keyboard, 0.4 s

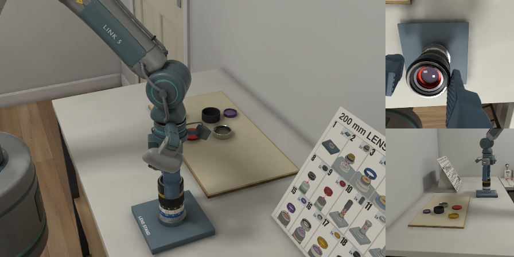R -48 636 764, -1 100 -5, 10 -5 -99, 64. Base. Camera 757, 0 53 85, 100 0 0

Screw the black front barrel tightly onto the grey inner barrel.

> d5 s1 q8
